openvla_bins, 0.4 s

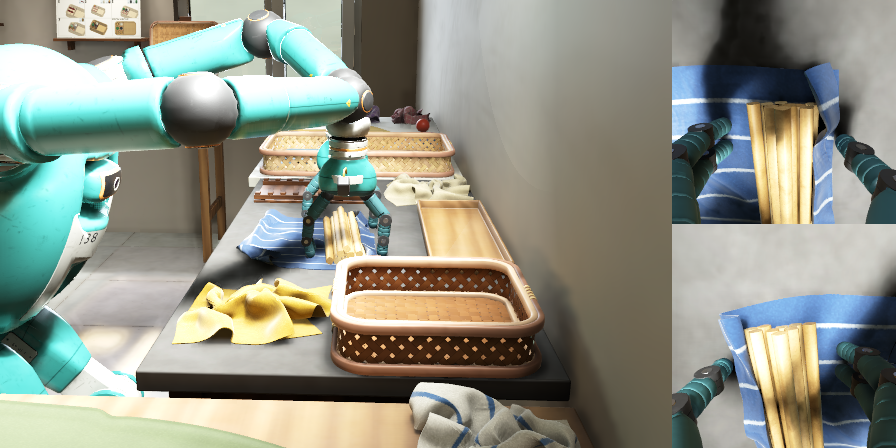R 17 37 1228, -1 96 27, -100 -2 4, 98, tips 0 -58 146, 12 57 147, -12 57 147. L 10 -8 1391, -1 96 27, 100 3 -5, 98, tips 0 58 146, 12 -57 147, -12 -57 147. Base. Camera 391, 0 -96 -27

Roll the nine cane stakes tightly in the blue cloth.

131 128 128 128 128 128 223 128 124 128 128 132 128 128 132 128 132 128 127 128 128 128 221 128 132 128 128 124 128 128 125 128 128 128 128
